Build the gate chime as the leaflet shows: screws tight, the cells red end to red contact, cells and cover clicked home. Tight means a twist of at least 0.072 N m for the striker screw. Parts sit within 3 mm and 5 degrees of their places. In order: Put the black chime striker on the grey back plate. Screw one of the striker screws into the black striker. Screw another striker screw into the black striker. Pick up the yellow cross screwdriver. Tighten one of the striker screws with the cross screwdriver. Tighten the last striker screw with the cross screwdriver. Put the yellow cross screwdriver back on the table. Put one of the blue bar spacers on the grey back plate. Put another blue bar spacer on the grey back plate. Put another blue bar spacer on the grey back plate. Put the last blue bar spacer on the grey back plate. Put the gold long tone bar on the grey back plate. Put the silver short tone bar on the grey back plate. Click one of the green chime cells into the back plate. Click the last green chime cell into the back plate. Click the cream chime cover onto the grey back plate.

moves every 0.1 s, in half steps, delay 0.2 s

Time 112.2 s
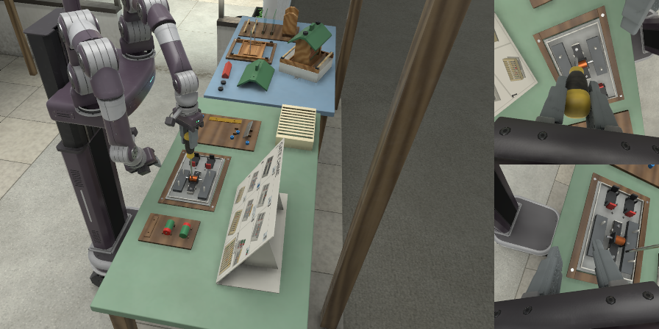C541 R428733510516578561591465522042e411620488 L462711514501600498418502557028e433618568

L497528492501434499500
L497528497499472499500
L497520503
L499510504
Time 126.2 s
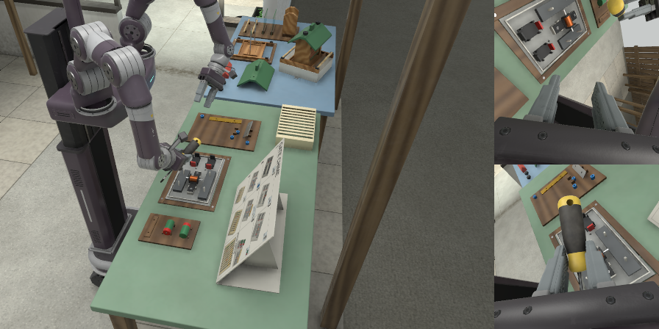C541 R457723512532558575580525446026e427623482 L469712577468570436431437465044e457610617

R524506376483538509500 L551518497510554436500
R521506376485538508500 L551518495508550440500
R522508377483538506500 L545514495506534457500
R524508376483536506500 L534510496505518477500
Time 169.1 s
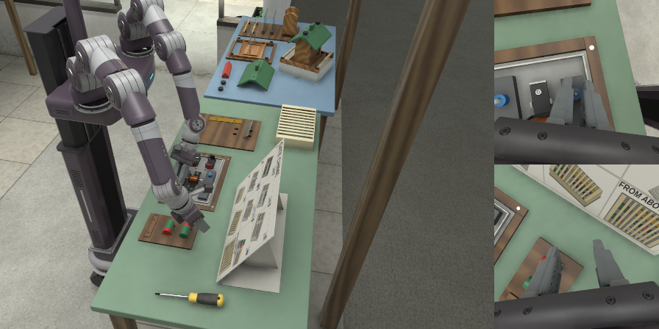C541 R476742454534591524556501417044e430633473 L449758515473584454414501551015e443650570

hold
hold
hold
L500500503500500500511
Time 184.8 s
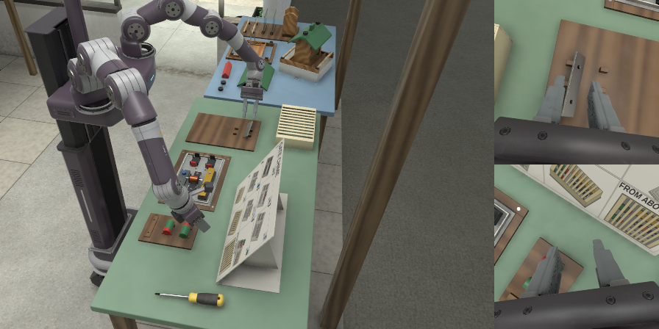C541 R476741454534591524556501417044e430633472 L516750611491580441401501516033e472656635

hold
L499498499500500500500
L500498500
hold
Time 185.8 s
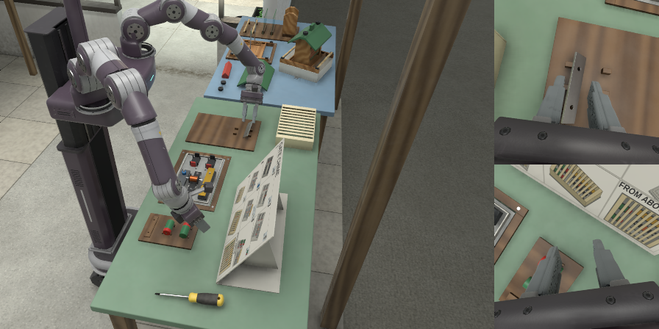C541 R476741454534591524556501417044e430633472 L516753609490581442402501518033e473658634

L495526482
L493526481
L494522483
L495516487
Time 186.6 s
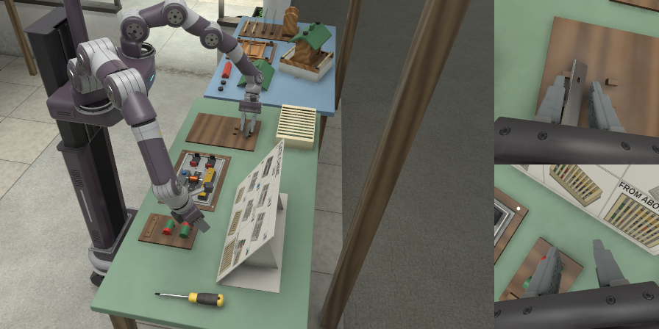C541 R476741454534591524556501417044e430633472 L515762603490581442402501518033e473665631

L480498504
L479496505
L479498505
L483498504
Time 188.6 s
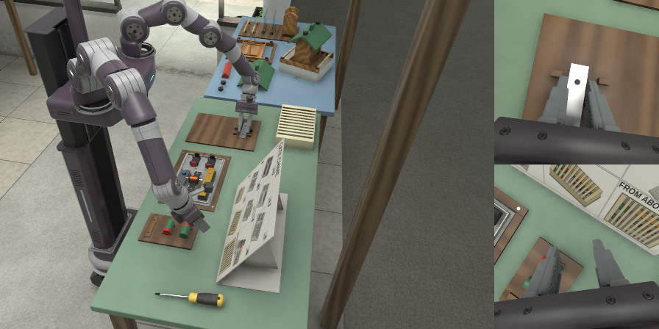C541 R476741454534591524556501417044e430633472 L511762603490581442402501518025e472663631

L499498501500500500491
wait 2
L497494500
L497488500
L499474501
L494460497
L482442478
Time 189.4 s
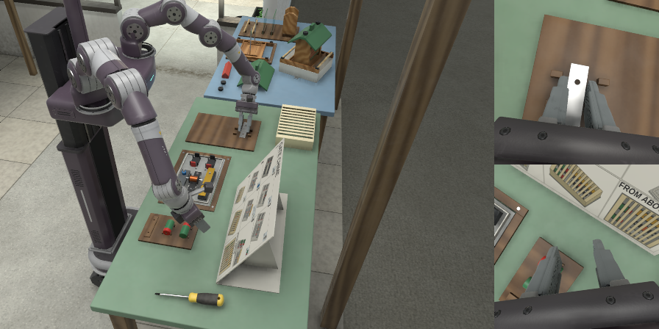C541 R476741454534591524556501417044e430633472 L511761603490581442402501518025e472662631

L467432456500500500500
L448442432
L435458411
L427472402
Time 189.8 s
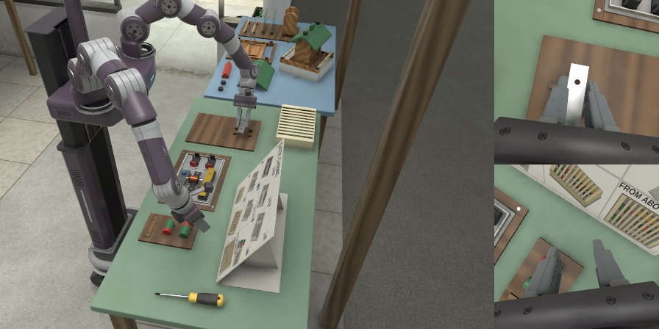C541 R476741454534591524556501417044e430633472 L508751599491581442402501517025e470650628

L427480402
L426486403
L424490402
L426492400
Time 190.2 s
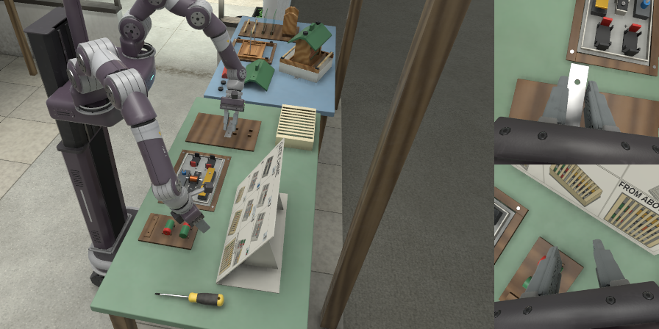C541 R476742454534591524556501417044e430633472 L494744578491581443402501517025e463638616

L427492402499498501500
L427494402
L424496402
L424500402499500499500
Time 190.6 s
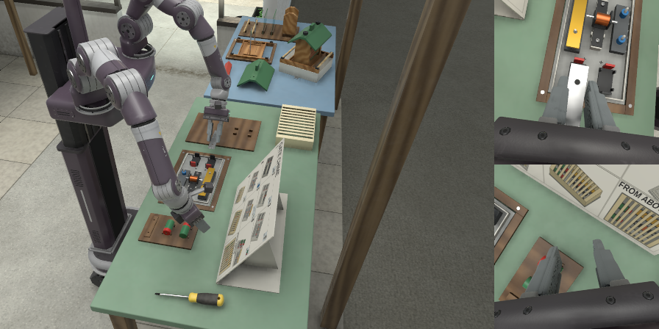C541 R476742454534591524556501417044e430633472 L478743557491581443401501517025e454634602

L429502403
L432506408
L436510415
L447518430
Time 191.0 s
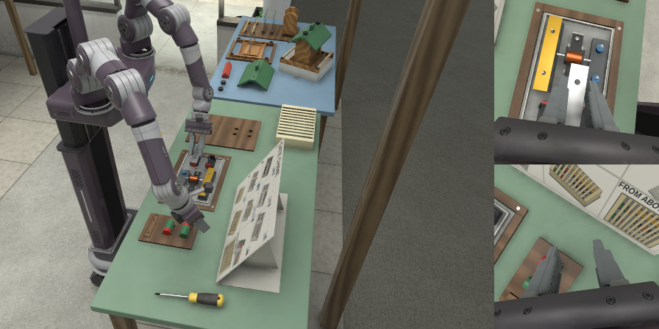C541 R476742454534591524556501417044e430633472 L463743536491581443401501516025e444635589

L459528447
L476532470
L491530489
L497520500
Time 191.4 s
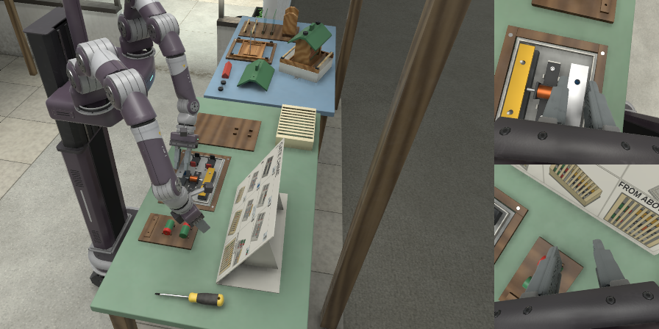C541 R476742454534591524556501417044e430633472 L452747520491581442401501517025e436640580

L497510503
hold
hold
hold
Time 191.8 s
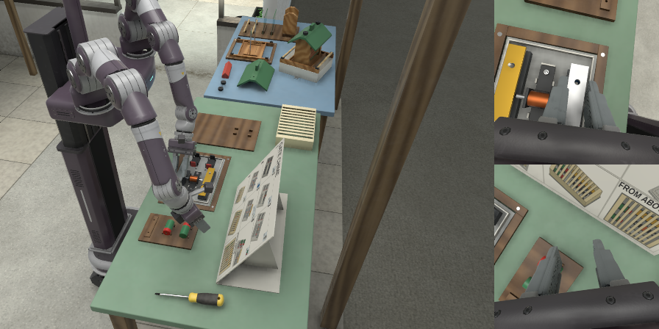C541 R476742454534591524556501417044e430633472 L450752518491581442401501517025e436644578

L500502503
L500506503499500501500
L500508503
L500510503
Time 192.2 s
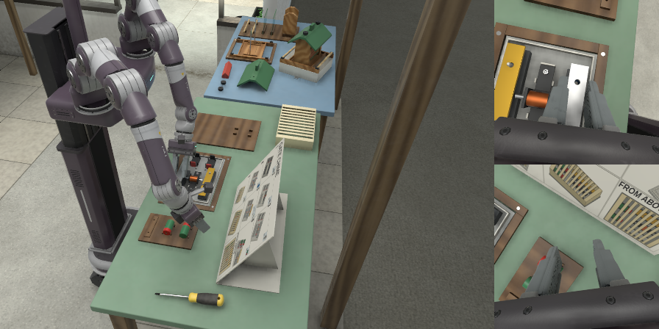C541 R476742454534591524556501417044e430633472 L450753518491581442401501517025e436645578

L499512501
L499512501
L497510503
L499504501
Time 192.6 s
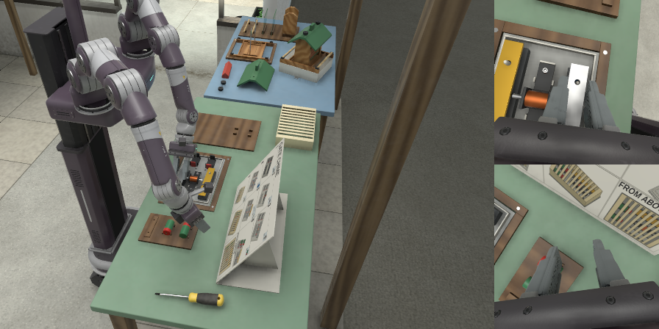C541 R476741454534591524556501417044e430633472 L451756518490580441401500517025e437647578

hold
L499500504
hold
L497498503
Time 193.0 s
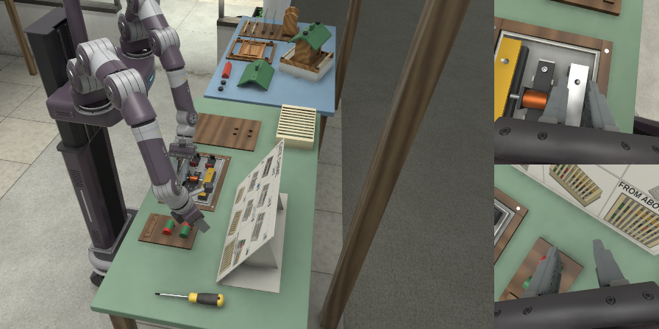C541 R476742454534591524556501417044e430633472 L451757518490580441401500516025e437649578

L499498501500500500510
L499498501500500500508
hold
hold
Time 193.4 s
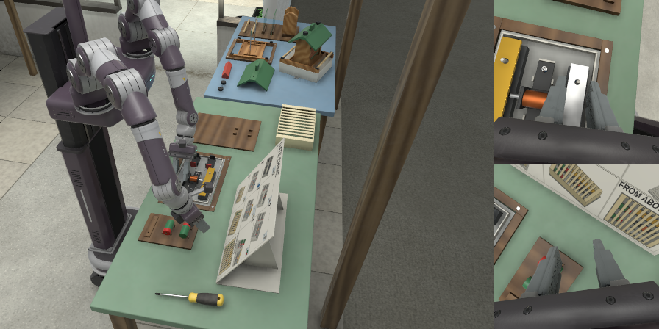C541 R476742454534591524556501417044e430633472 L451757518490581441401500516035e437649578

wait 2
R499494501 L497494503
R499488501 L497488503
R497476503 L499474501e493482507
R497464503500498500500e493480507 L500456497
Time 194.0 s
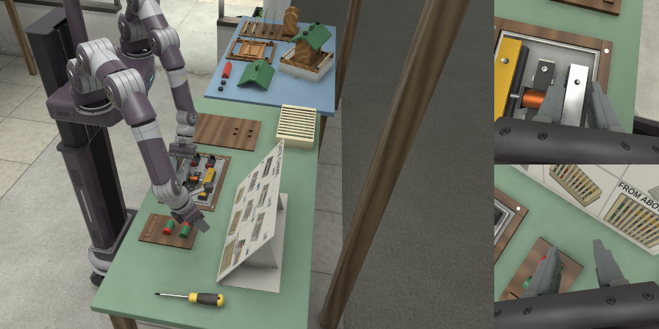C541 R476741454534591524556501417044e430633472 L451757518490581442401500516033e437649578

R497444503e489466515 L500434479499502499500e494476503
R499432504 L499422456
R500430503e493472510 L503426425e503446455
R499440501 L502444399499500501500
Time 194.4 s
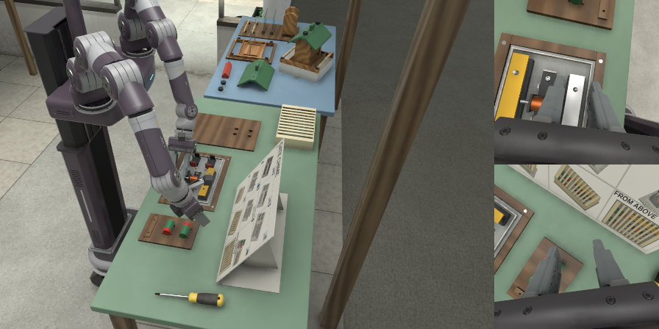C541 R476732454534591524557501418044e429627474 L451746515490580441401501517033e435643580

R497456500 L503470384
R499468501 L500492384497500500500
R500478503 L496520397
R499486504 L493540413496500499500
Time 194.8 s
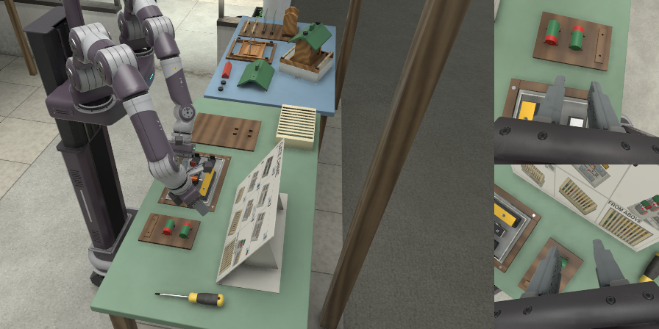C541 R476721454534591524557501418044e426619478 L451737493490580441401500517033e435636568

L491548435
L492548452
L493540466
L496530478
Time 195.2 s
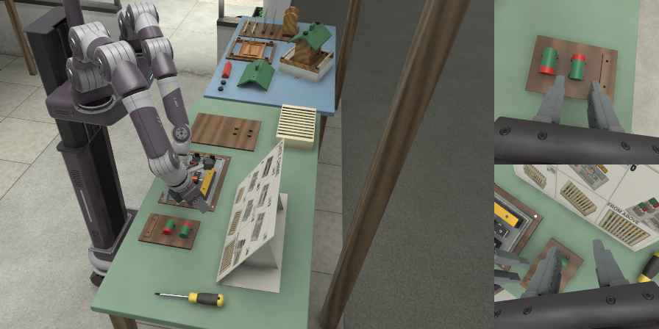C541 R476719454534591524557501418044e425617478 L450745476489579440402500517033e435648556

L497518489
L498508496
hold
Re504494496
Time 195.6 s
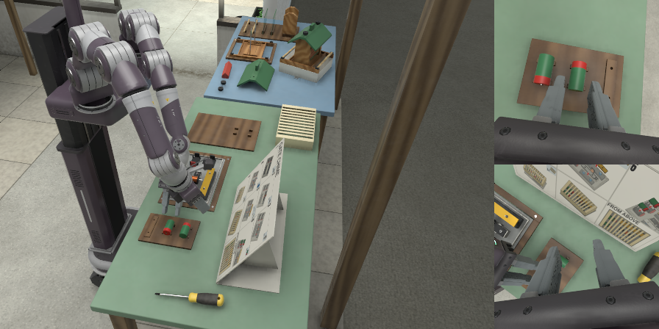C541 R476719454534591525557501418044e425617478 L449751471490579440402500517033e434657552

L497498503
hold
L497498503500500500509
hold
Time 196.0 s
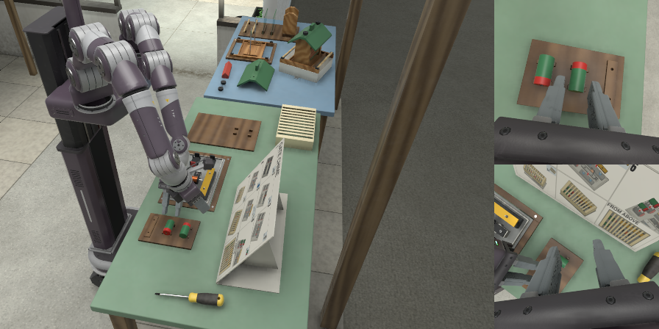C541 R476719454534591525557501418044e426617478 L449751471490579439401500517033e434658552

hold
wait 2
L497502500
L496508496
L494516489
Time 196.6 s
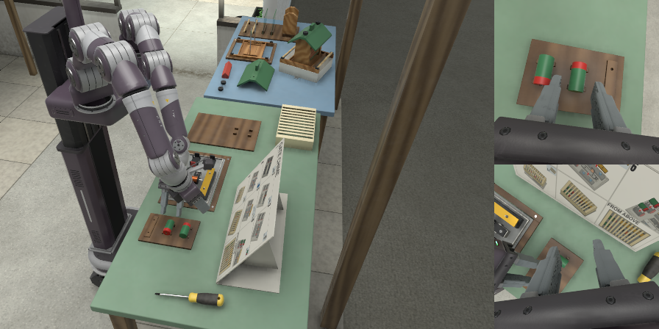C541 R476719454534591525557501418044e426617478 L449751471490579440401500517042e434658552

L491522486500502500500
L491524483
L494522483
L494520486
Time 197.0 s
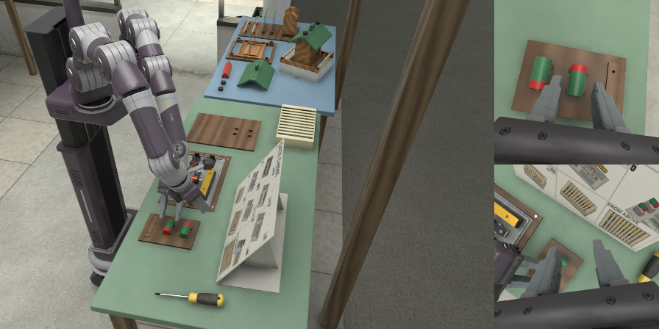C541 R476719454534591525557501418044e426617478 L448755468489579440402500518042e434663551

L495514490
L497508494
L497502497
hold
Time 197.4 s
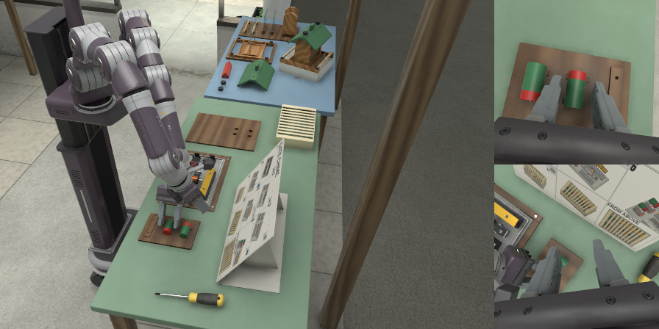C541 R476719454534591525557501418044e426617478 L447759465489579440402500518042e433670550

hold
hold
L499498504
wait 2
L499498504
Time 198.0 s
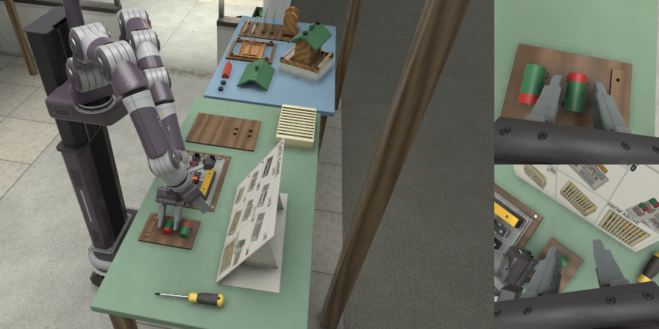C541 R476719454534591525557501418044e426617478 L447760464489579440402500518042e432672550

hold
hold
hold
L497496506499500499474
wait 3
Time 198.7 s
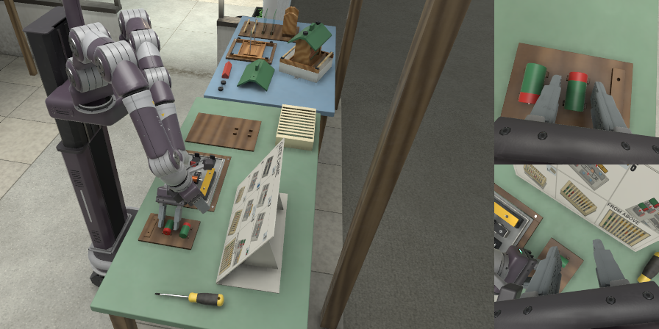C541 R476719454534591525557501418044e426617478 L447760464489579439402501518040e433672550

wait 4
L499496501
hold
hold
hold
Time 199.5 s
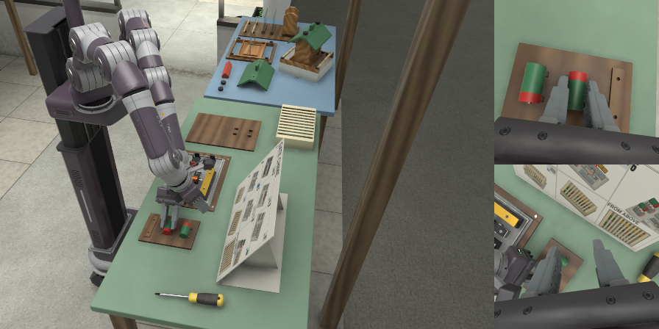C541 R476719454534591525557501418044e426617478 L447760464489579439402501518024e432672550

L497494503
L497488503
L497472503
L499456507
L506444527501500501500
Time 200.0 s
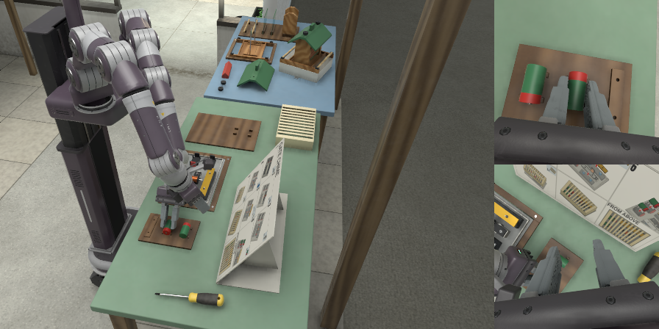C541 R476719454534591525557501418044e426617478 L447759464490579439402501518024e432671550

L514440550
L524450581506506500500
L531466609508510500500
L536478621508512500500
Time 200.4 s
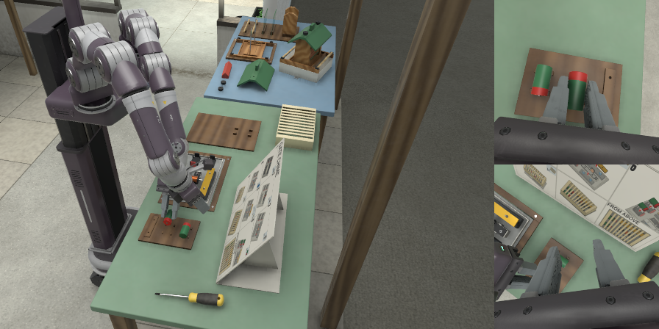C541 R476719454534591525557501418044e426617478 L449749468490579439402501518024e434657551

L536484624508514500500
L536490624507512501500
L536494624503510503500
L537498623
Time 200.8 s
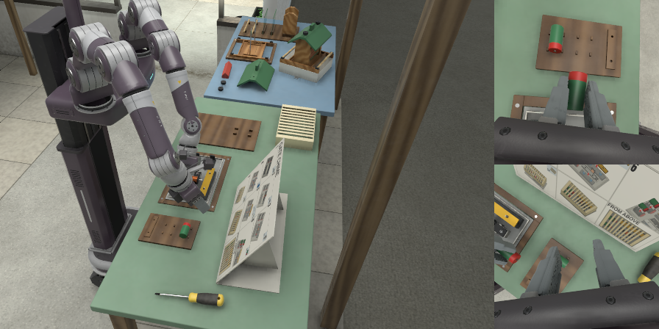C541 R476719454534591525557501418044e426617478 L457743492486582444403501526024e441643562

L539498624500504503500
L540500623497500503500
L539504621496496502500
L537508614494492500500
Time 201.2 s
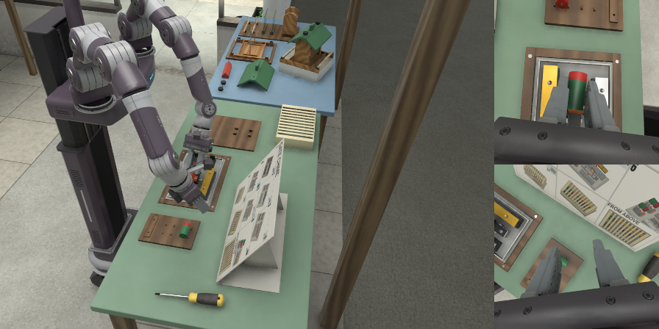C541 R476719454534591525557501418044e426617478 L465743517482582445405499530024e449637576

L535512604494488500500
L531522588496486499500
L522532568499486499500
L512536540
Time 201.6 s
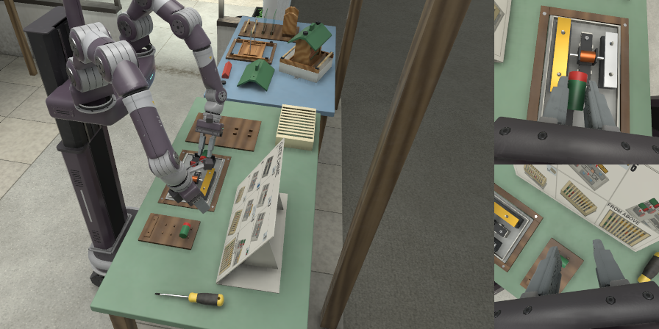C541 R476719454534591525557501418044e426617478 L474744541485579441403500525024e455637591

L504532517
L500522506
L499512504
L499502504499498499500
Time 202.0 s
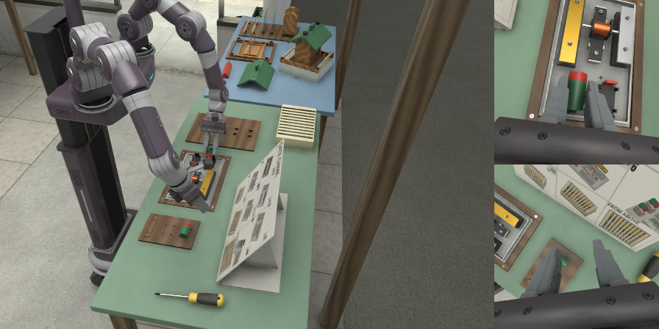C541 R476719454534591525557501418044e426617478 L477752550489579440402500519024e458643597

hold
hold
L499498501
hold
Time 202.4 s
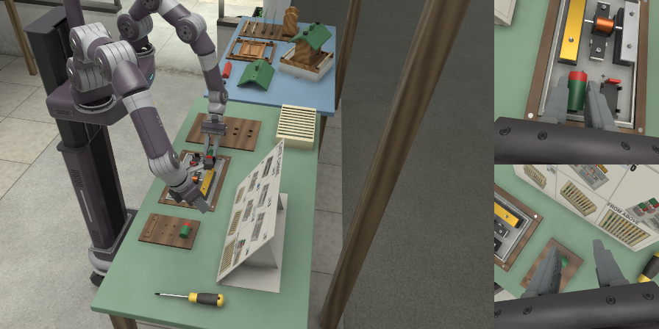C541 R476719454534591525557501418044e426617478 L477753550490579439402501518024e458644597

hold
L497498500
L499500499
hold
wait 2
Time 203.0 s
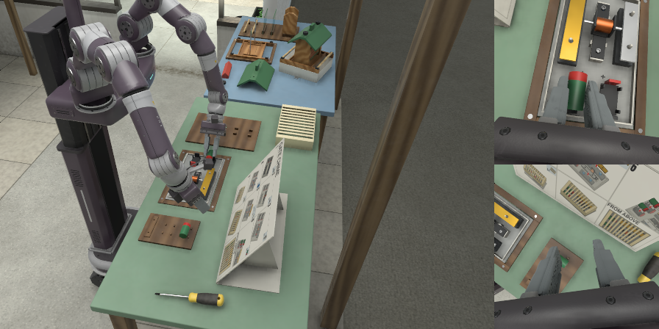C541 R476719454534591525557501418044e426617478 L477753550490579439402501518024e458645597

L499498504
L500502506500502500500
L500510506
L499516504
L499516501
